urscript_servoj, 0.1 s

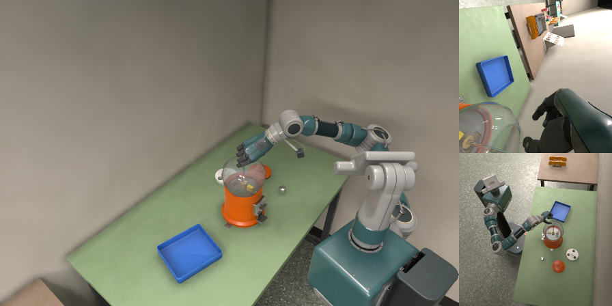R joints 100 47 -77 107 103 -54 -55, 550 -11 1165, 62 16 -77, -23 97 1, 18, tips 15 24 124, 16 69 125, 6 44 74, -10 40 66, -21 39 60. Torso joints 682. Base. Camera -162 555 1910, 64 -46 -61, -59 -81 -1
servoj([1.7385, 0.8192, -1.3486, 1.8641, 1.8026, -0.9411, -0.9595])
rq_move(208)
set_thumb([0.015, 0.024, 0.124])
set_index([0.016, 0.069, 0.125])
set_middle([0.006, 0.044, 0.074])
set_ring([-0.010, 0.040, 0.066])
set_little([-0.021, 0.039, 0.060])
set_torso([0.682])
set_base([0.000, 0.000, 0.0000])

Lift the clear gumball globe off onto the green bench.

servoj([1.6705, 0.8363, -1.3275, 1.8611, 1.8290, -0.8643, -0.9849])
set_index([0.015, 0.070, 0.125])
set_middle([0.006, 0.043, 0.075])
set_ring([-0.010, 0.040, 0.067])
set_little([-0.021, 0.039, 0.059])
set_base([0.000, 0.000, 0.0001])
